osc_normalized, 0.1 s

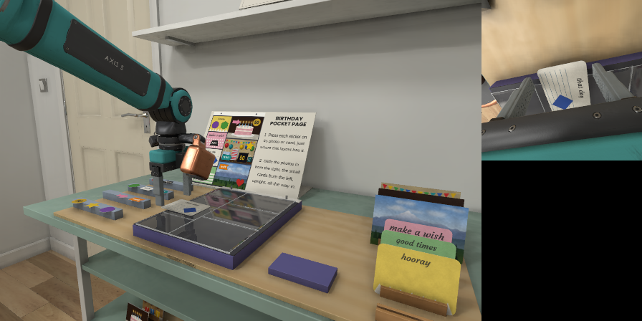R 624 -119 63, 0 0 -100, 96 -27 0, 88. Camera -8 -464 288, 95 26 -19, 26 -97 0

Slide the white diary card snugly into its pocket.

[0.000, 0.000, -0.022, 0.000, 0.000, 0.000, -0.59]
